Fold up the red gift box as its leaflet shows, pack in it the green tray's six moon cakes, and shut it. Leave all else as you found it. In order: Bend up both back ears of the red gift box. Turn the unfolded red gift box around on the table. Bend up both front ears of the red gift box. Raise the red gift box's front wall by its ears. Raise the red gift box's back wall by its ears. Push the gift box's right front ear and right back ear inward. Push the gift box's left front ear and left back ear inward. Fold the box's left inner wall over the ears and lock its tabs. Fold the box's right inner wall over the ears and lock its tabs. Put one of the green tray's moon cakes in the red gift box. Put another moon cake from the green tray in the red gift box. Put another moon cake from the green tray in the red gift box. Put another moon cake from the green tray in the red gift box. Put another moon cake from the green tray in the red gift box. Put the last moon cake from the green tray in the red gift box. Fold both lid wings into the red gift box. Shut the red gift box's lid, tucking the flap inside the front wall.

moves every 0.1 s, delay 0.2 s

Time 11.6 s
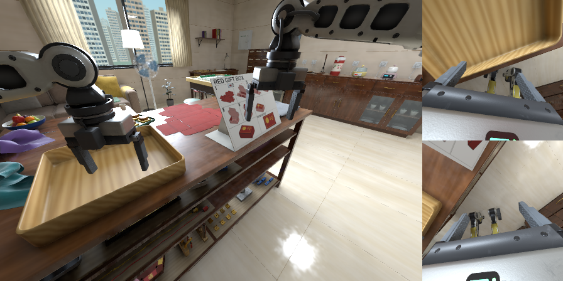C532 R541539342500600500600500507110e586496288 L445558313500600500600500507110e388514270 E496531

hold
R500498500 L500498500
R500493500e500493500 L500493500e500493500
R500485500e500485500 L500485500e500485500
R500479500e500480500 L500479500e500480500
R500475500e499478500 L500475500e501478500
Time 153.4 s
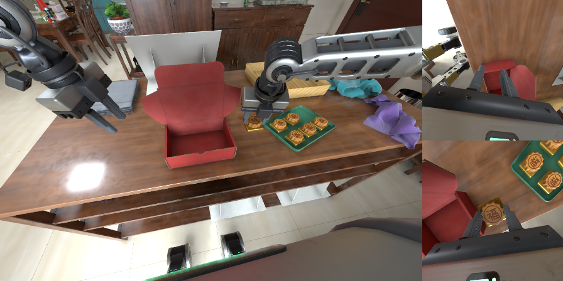C551 R532580336503596528600500491047e599516301 L440563316515598512517486598034e381526261 E488550

R435501498e439498522
R435502498e438500516
R436503499
R439509501
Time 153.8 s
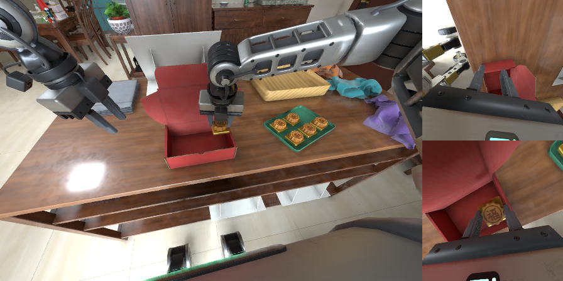C551 R504581334503596527600499492047e573513314 L440563316515598512517486598034e381526261 E488550

R450526509
R464541516
R482540513
R495529506
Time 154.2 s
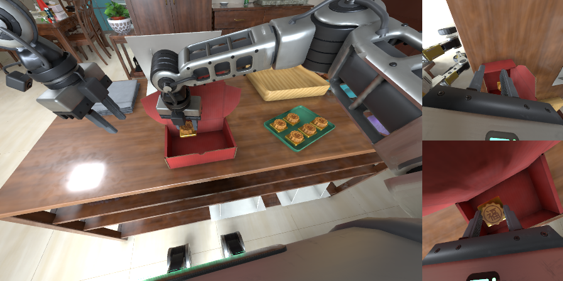C551 R478586335503596527600499492047e547518317 L440563316515598512517486598034e381526261 E488550

R501521502
R501517501
R501512501
R501508500
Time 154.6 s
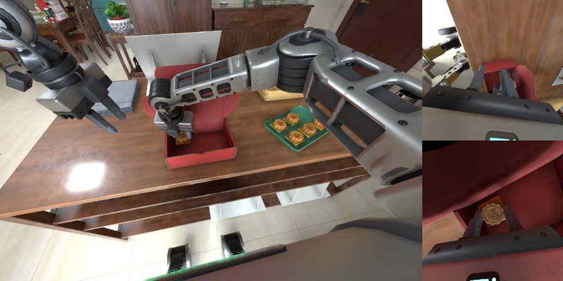C551 R473600338502596527600500492047e540526317 L440563316515598512517486597034e381526261 E488550

R501504500
R500501500500500500510
R500500500500500500508
hold
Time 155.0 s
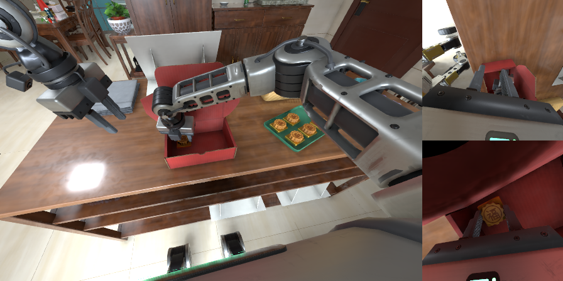C551 R473604339502596528600500492047e540529317 L440563316515598512517486598034e381526261 E488550

hold
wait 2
R504475493
R511452485500500500503
R524448482
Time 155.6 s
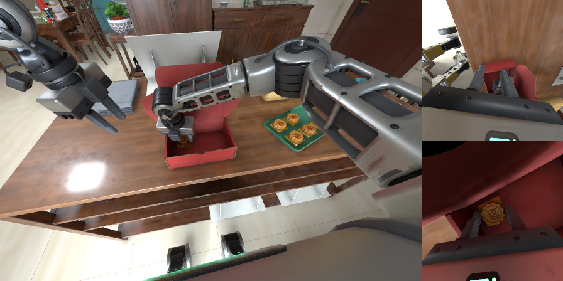C551 R473604338502596528600500492055e540529317 L440563316515598512517486598034e381526261 E488550

R538459485
R551475494
R559489501
R563497505e561493488
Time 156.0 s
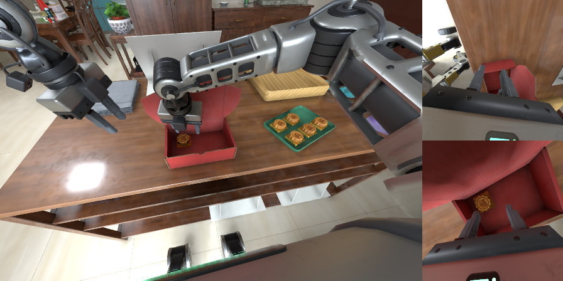C551 R483585332502596528600501492058e553516317 L440563316516598512517486598034e381526261 E488550

R564499506e560498483
R563499506e559502478
R563500506e559504472
R563500507
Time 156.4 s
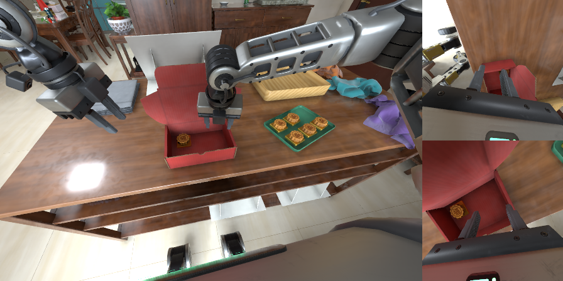C551 R509581333502596528600501492058e579513312 L440563316516598512517486598034e381526261 E488550

R562500508500502499500
R556501510500512499500
R550502513499523500503
R548503516499528500500
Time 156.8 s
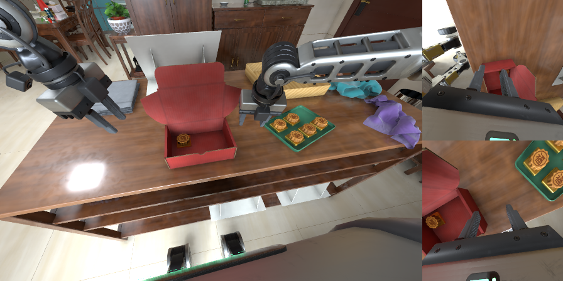C551 R537581336502596528600501491058e603517298 L440563316516598512517486598034e381526261 E488550

R549503517500529499500
R549503517500530499500e509502489
R548503517500530500500e507501491
R548503518500529500500e506501492
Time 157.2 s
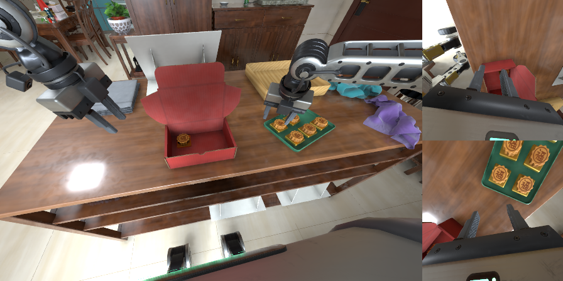C551 R559582343512596524589500454061e612520289 L440563316516598512517486598034e381526261 E488550

R549503518500529500503
R549502517500529500500
R548503517500529500500
R549504517500529500500
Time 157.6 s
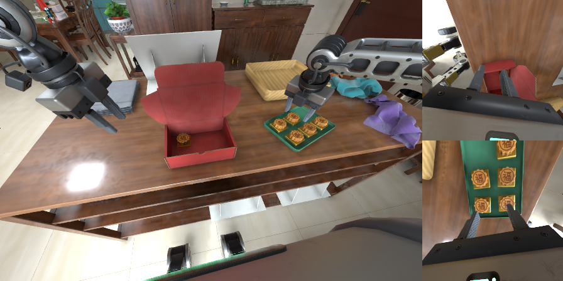C551 R580583350521596516560500420064e614520286 L440563316515598512517486598034e381526261 E488550

R548503517500529499500
R547503517500528499500
R542502516500525500503
R527501510500516500500
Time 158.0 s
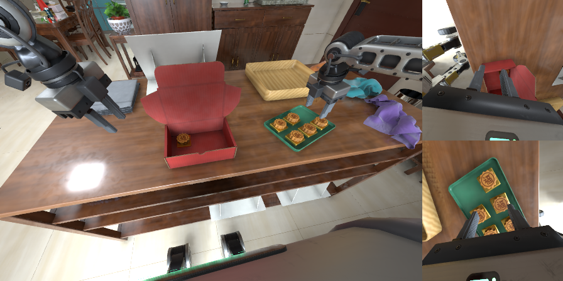C551 R602585357526597505519500402064e613522288 L440562316515598512517486597034e381526261 E488550

R511500504501506499500
R502500502501501499500
R500500501
hold
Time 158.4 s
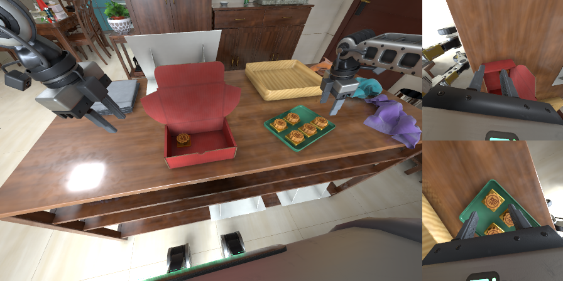C551 R614585362526597498494500400067e610522292 L440562316515598512517486598034e381526261 E488550

hold
hold
hold
R504516499
R507531499500499500497
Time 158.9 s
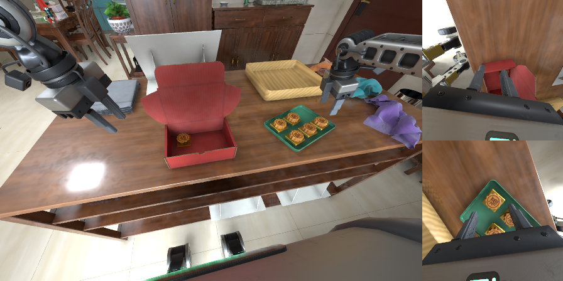C551 R614585362526596498494500400067e610522292 L440562316515598512517486598034e381526261 E488550

R510538498e498509503
R508535499
R506524500
R503513500
